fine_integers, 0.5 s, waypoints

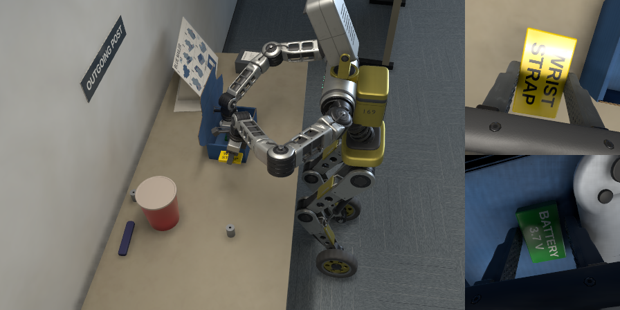R 498 24 17, 0 0 -100, 0 -100 0, 49. L 436 253 146, 27 0 -96, 1 -100 0, 49. Base. Camera 40 1435 1501, 21 -64 -73, -97 -22 -8
49812,2396,1710,31374,41,19,4924,43589,25253,14614,31127,140,4232,4922,0,0,0

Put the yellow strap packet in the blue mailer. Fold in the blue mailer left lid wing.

48113,1275,11956,31503,-1057,-441,4924,43557,25279,14621,31127,141,4235,4671,5,0,0
